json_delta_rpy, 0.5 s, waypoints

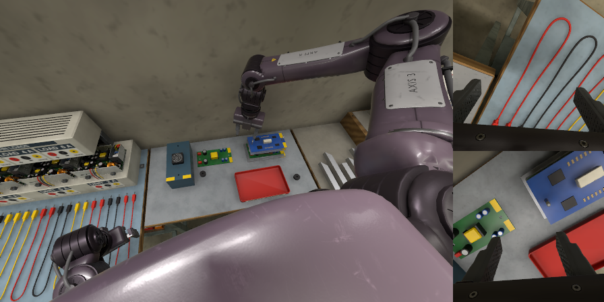R 488 -278 187, 0 0 -100, -64 -77 0, 64. L 278 290 132, 10 15 -98, -18 97 13, 110. Base. Camera 118 -28 747, 49 -21 -85, -39 -92 0

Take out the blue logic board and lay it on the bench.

{"right": {"position": {"x": -16.6, "y": -104.7, "z": -12.5}, "rotation": {"roll": -0.3, "pitch": -0.1, "yaw": 20.5}}, "left": {"position": {"x": -0.1, "y": -0.6, "z": 0.4}}}
